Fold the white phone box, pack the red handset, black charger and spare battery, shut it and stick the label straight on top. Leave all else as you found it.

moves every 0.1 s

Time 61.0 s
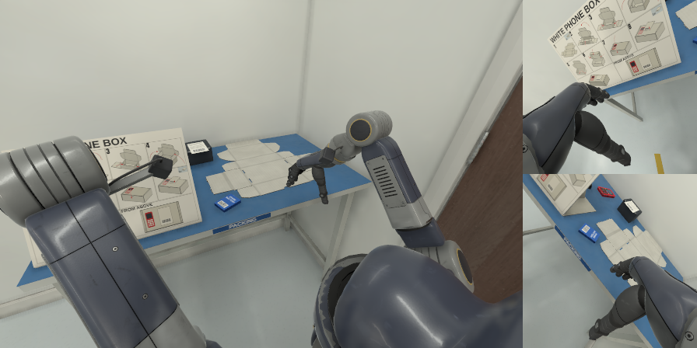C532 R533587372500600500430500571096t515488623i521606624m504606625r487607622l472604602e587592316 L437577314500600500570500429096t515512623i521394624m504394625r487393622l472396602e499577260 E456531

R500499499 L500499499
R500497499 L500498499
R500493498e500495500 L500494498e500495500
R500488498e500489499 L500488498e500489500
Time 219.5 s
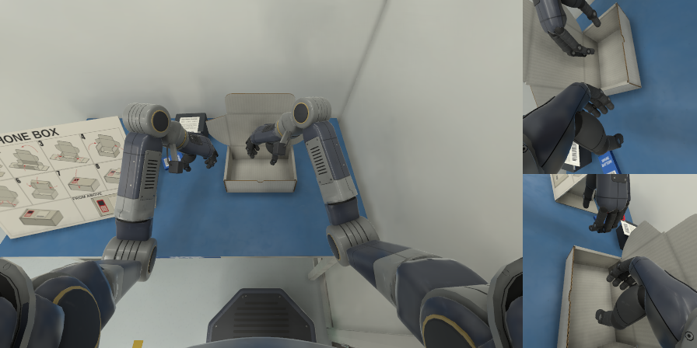C555 R500629357501600500413501550057t515511624i521584625m504583625r487583622l472586609e553618289 L452630348467594507417475450048t515485624i521421625m504421625r488421622l473419609e431621279 E500555

R458500497501523500500t500482500i500516500m500517500r500517499l500515496 L474497483505480514500t500509500i500491500m500491500r500491500l500491500
R457501497501523501500l500509497 L474500484505479514500t500503500i500498500m500497500r500497500l500497500
R457501497500523501500 L474503486506479514500t500508500i500493500m500493500r500492500l500495500
R458500498500523500500 L475507488506480514500t500503500i500498500m500498500r500497500
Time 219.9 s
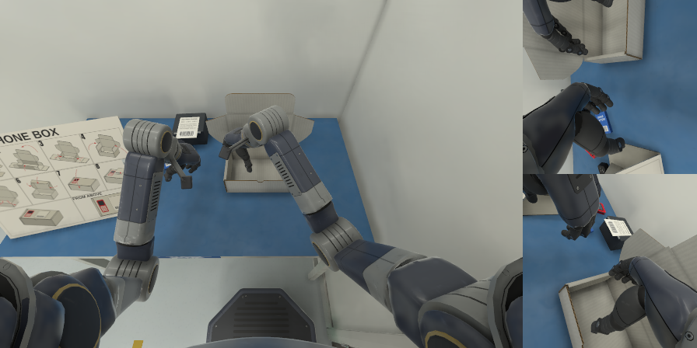C555 R481629356500600500436500577087t515496624i521597625m504597625r487598621l472598606e544618287 L439630342447585501444466425061t515491624i521415626m504415625r488414622l472413609e433625270 E500555

R458500498501523500500 L476512490506480514500t500506500i500494500m500495500r500495500l500497500
R460501497501521500500 L477516492506480514500
R476500498501513501500 L478520494506480514500i500497500m500497500
R493499499 L478524496506480514500l500498500
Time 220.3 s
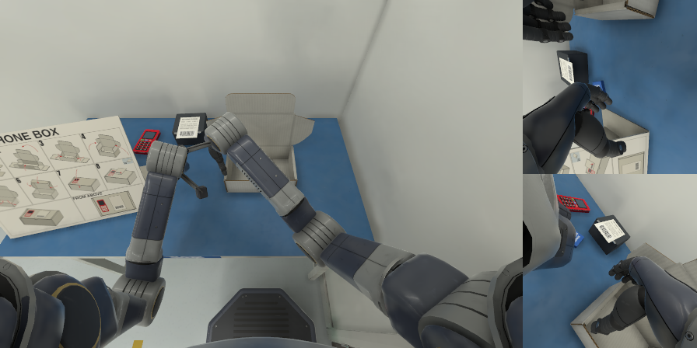C555 R468630356500600501457499590087t515495624i521597625m504597625r487598621l472598606e534615289 L428637338433573488477465409069t514496624i521411626m504411625r488411622l472411609e437629261 E500555

R501499499500501500500 L479526497506480514500
L481525498506481513500
L489516499504489509500
hold
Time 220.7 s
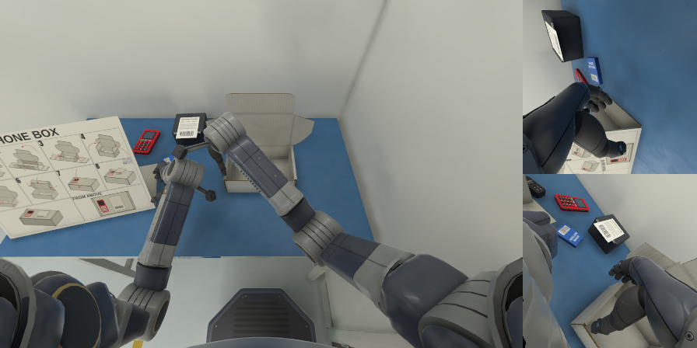C555 R468630356501600501457500590087t515495624i521597625m504597625r487598621l472598606e534614289 L421646337426563477503470405070t514496624i521411626m504411625r488411622l473411609e440631255 E500555

L500500499
L501499499500500500500
hold
hold
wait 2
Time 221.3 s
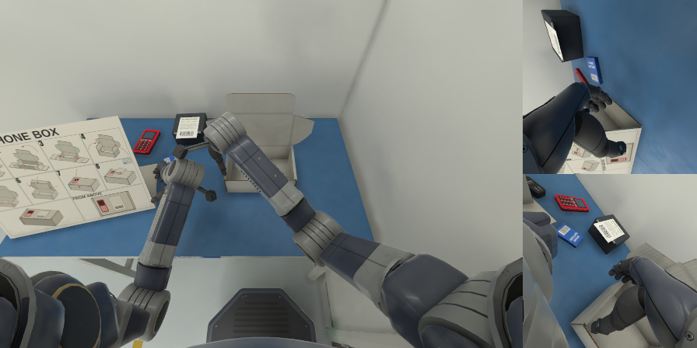C555 R468630356501600501457500590087t515495624i521597625m504597625r487598621l472598606e534614289 L421646337426563477503470405070t514496624i521411626m504411625r488411622l473411609e440631255 E500555

L500499498
R502499499
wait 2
R501500499
hold
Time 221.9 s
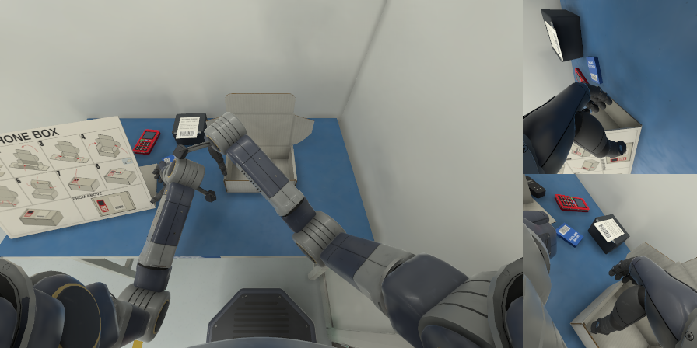C555 R468630356501600501457500590087t515495624i521597625m504597625r487598621l472598606e534615289 L421645337426563477503469405070t514496624i521411626m504411625r488411622l473411609e440631255 E500555

hold
hold
Le505500501
L499499498
L489499495
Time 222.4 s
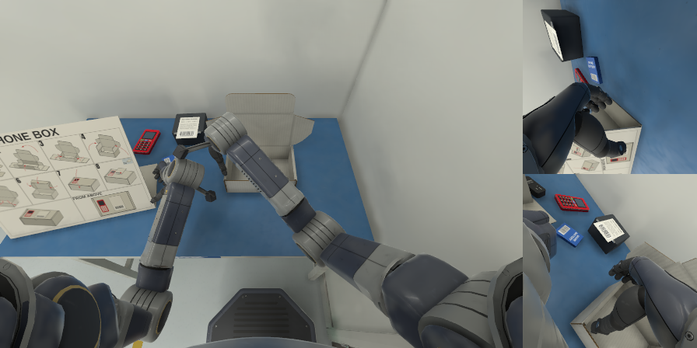C555 R468630356501600501457500590087t515495624i521597625m504597625r487598621l472598606e534615289 L421646337426563477503469405070t514496624i521411626m504411625r488411622l473411609e442631255 E500555

L478498491
L476498488
L481497487
L491494485500500500500
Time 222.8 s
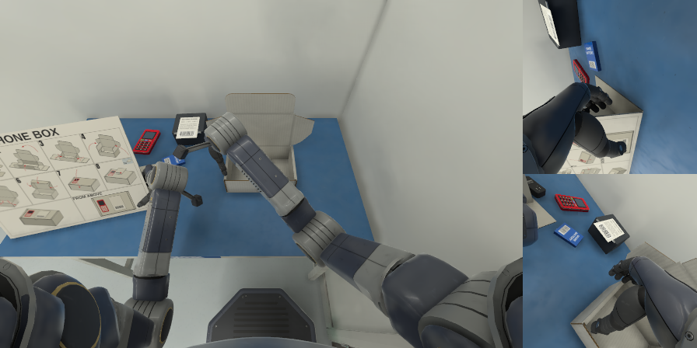C555 R468630356501600501457500590087t515495624i521597625m504597625r487598621l472598606e534615289 L412645333426563477503469405070t514496624i521411626m504411625r488411622l473411609e444632249 E500555

L500493482
L503494479500501500500l499498499
L503497478500502500500l499497499
L503498478500503500500
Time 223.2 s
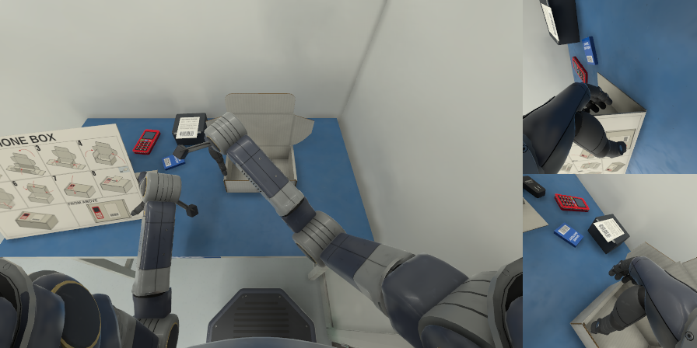C555 R468630356501600500457500590087t515495624i521597625m504597625r487598621l472598606e534615289 L412643324426564479501469405070t514496624i521411626m504411625r488411622l473410609e449632241 E500555

L503499477
L504499477500502500500l499498499
L504499478500503501500
L503499478500503501500
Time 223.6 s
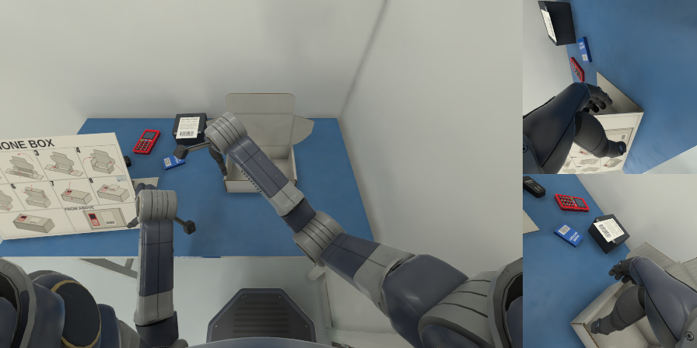C555 R468630356501600500457500590087t515495624i521597625m504597625r487598621l472598606e534615289 L413643316425564481498469405070t514496624i521411626m504411625r488411622l473408608e457630230 E500555

L503500478500502500500
L503500478500502500500
L503499478500503500500
L503499478500503500500
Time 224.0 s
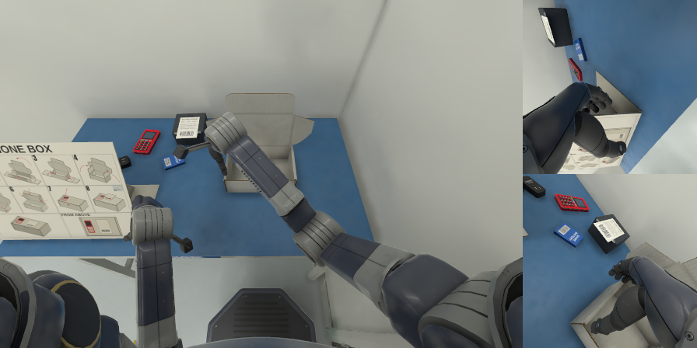C555 R468630356501600500457500590087t515495624i521597625m504597625r487598621l472598606e534615289 L414643307424563484494469405070t514496624i521411626m504411625r488411622l473410609e464626219 E500555

L504500480500502500500l499496499
L505503494
L507506508
L515506510l499499500
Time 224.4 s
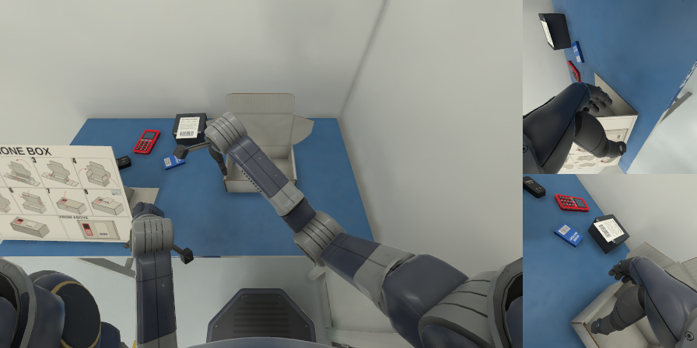C555 R468630356500600501457500590087t515495624i521597625m504597625r487598621l472598606e534615289 L416644304424563486491469405070t514496624i521411626m504411625r488411622l472407608e467624215 E500555

L523503506l500501500
L529501501
L529499499
L519499499l500501501
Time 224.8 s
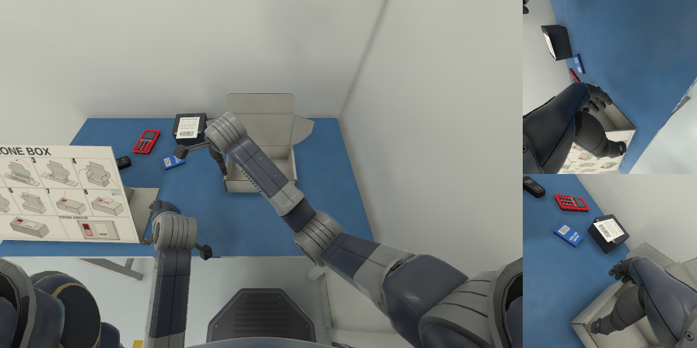C555 R468630356500600501457500590087t515495624i521597625m504597625r487598621l472598606e534615289 L427645305424563486491469405070t514496624i521411626m504411625r488411622l472409608e464624215 E500555

Ll501502501
Ll500501501
Ll500499500
L501498497500501500500r500499500
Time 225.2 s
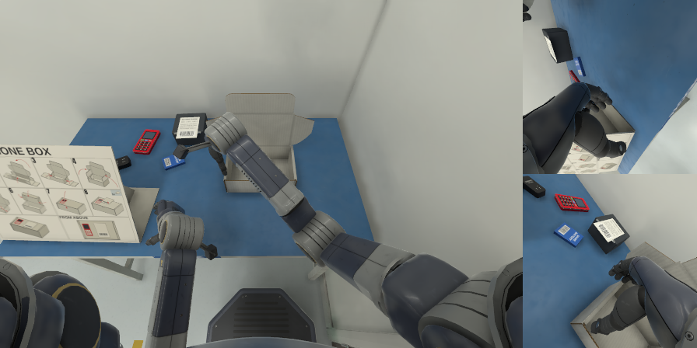C555 R468630356501600500457500590087t515495624i521597625m504597625r487598621l472598606e534615289 L429645305424563486491469405070t514496624i521411626m504411625r488411622l473410609e463625215 E500555

L508489489500502499500
L515481481500502497500i500499500m500499500
L517482484499505493500
L515488491497509489500t501501500r500499500l500499500
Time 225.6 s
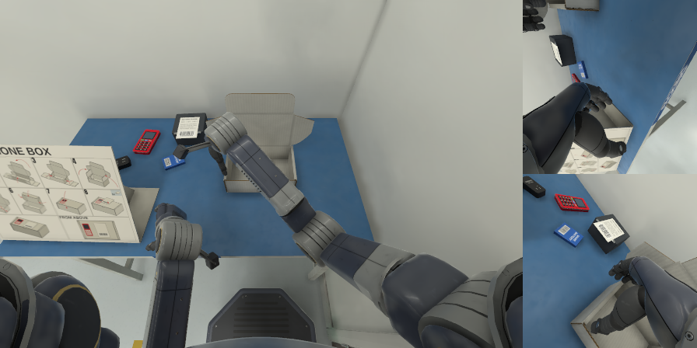C555 R468630356500600501457500590087t515495624i521597625m504597625r487598621l472598606e534615289 L434639300427567490485469406071t514496624i521410626m504410625r487410622l472408608e464622210 E500555

L513493497496511487500m500499500
L512495501496512485500i500499500m500499500r500499500
L512496503496513484500t500501500
L512497504497514483500t500501500i500499500m500499500r500499500l500498499
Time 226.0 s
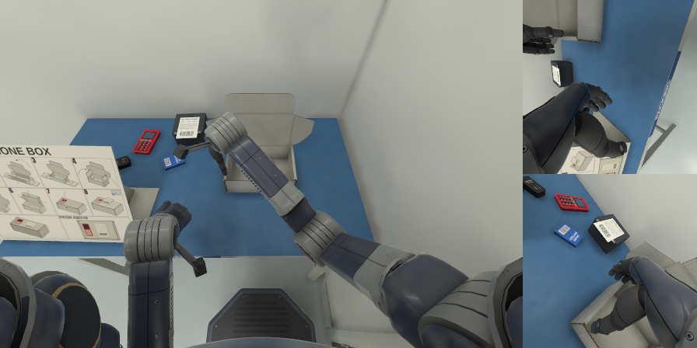C555 R468630356501600500457500590087t515495624i521597625m504597625r487598621l472598606e534615289 L440637300442582497461470413072t515497624i521410626m504410625r487409622l473409608e464625215 E500555

L512498504497514483500i500499500m500499500
L512498504496514483500t500501500i500499500m500498500r500498500
L512499505496514483500t500501500i500499500m500499500l499497499
L512499505496514482500t500502500i500498500m500499500l499496499
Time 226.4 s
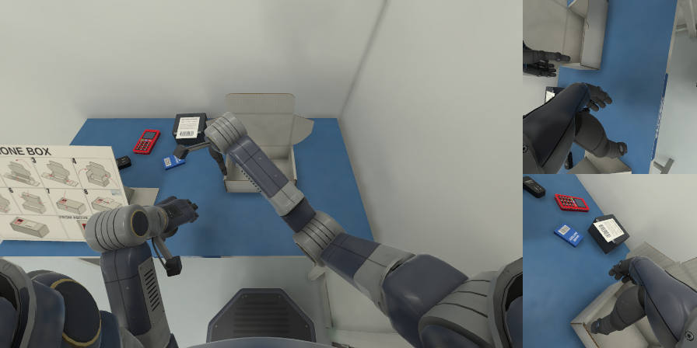C555 R468630356500600501457500590087t515495624i521597625m504597625r487598621l472598606e534615289 L446637303465593503437479426074t515498624i521409626m504408625r487407622l473409609e461629227 E500555

L511499505496514482500i500499500m500499500
L511499505496514483500i500499500r500499500l500498499
L512499505496514483500t500501500m500499500
L511499504496513484500
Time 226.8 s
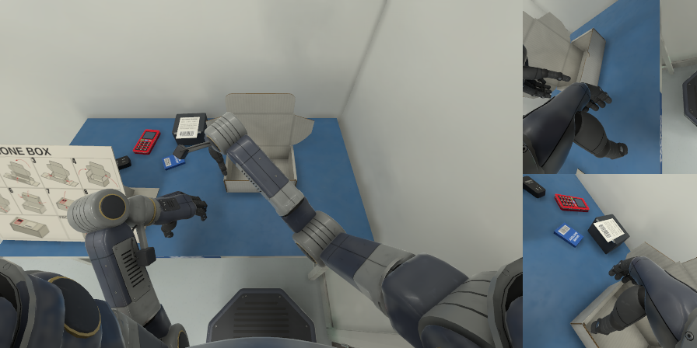C555 R468630356500600501457500590087t515495624i521597625m504597625r487598621l472598606e534615289 L451637305487599503420492440077t515499624i521407626m504407625r487407622l473406607e454632237 E500555

L507499502497508490500
L503499500499503496500
hold
hold
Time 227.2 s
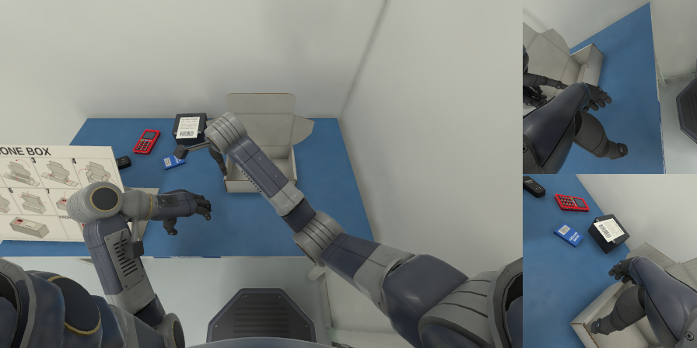C555 R468630356501600501457500590087t515495624i521597625m504597625r487598621l472598606e534615289 L454637306500600500414500449077t515500624i521407626m504407625r487406622l473405607e452632240 E500555

hold
R503499500 B500501501
R506499500500501500500 B500501503
R508500501 B500502505
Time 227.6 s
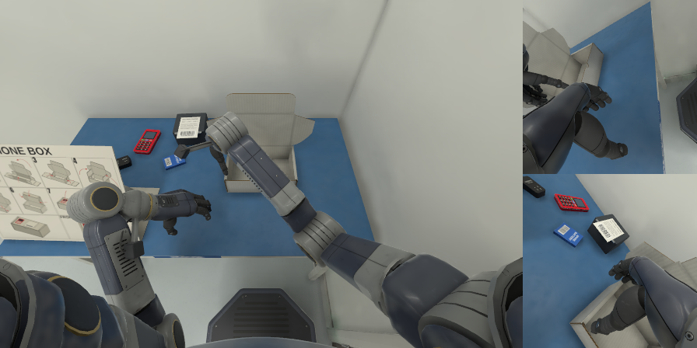C555 R469630356500600501457500590087t515495624i521597625m504597625r487598621l472598606e534615289 L454637306500600500414500449077t515500624i521407626m504407625r487406622l473405607e451632240 E500555

R511500501500501500500 B499504507
R513499501500502500500 B499505509
R515499501500503500500 B499505511
R519499502500503500500 B500506513
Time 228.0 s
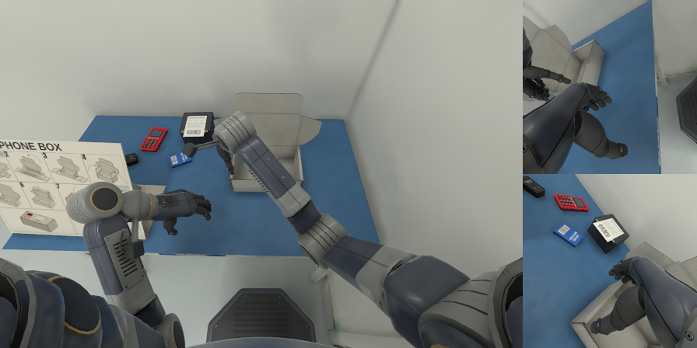C555 R473630357500600500460500591087t515495624i521597625m504597625r487598621l472598606e536616288 L454637306500600500414500449077t515500624i521407626m504407625r487406622l473405607e451632240 E500555

R522500503500503500500 B499507515
R524500503500503500500 B499508516
R526499502500503500500 B499509518
R528499502500504500500 B499510519
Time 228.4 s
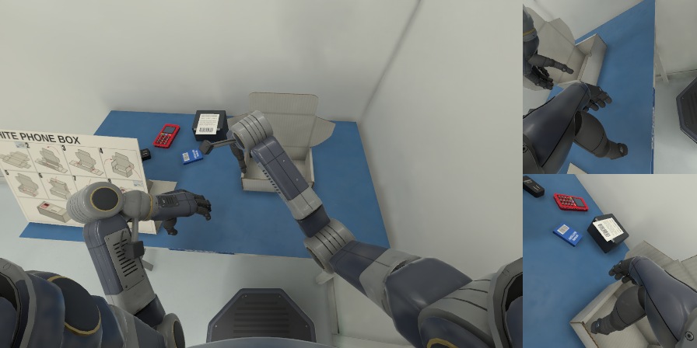C555 R483630358500600500464500593087t515495624i521597625m504597625r487598621l472598606e540619286 L454637306500600500414500449077t515500624i521407626m504407625r487406622l473405607e451632240 E500555

R529499502500504500500 B499510520
R531500501500504500500 B499510521
R532499501500505500500 B498510522
R533499501500505500500 B498511523
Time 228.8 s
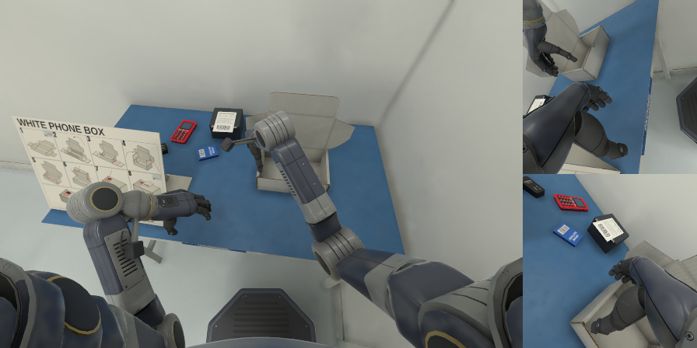C555 R498630360500600500471500596087t515495624i521597625m504597625r487598621l472598606e545621283 L454637306500600500414500449077t515500624i521407626m504407625r487406622l473405607e451632240 E500555

R534499500500505499500 B499512524
R534500499500505499500 B499512524
R534500500500505500500 B498511524
R535500499500505500500 B498511523
